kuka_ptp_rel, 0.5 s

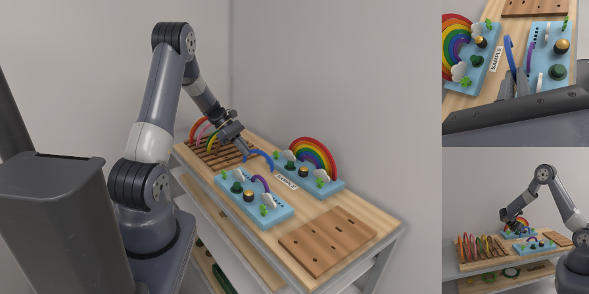R joints 9 44 89 130 -72 132, 444 -228 150, -30 -69 -66, -91 40 0, 8. Torso joints 533. Base. Camera -393 -279 640, 86 15 -49, 17 -99 -1

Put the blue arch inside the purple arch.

PTP_REL {A1 5.75, A2 4.34, A3 -6.34, A4 8.03, A5 -8.82, A6 5.93}
GRIP(0.0)
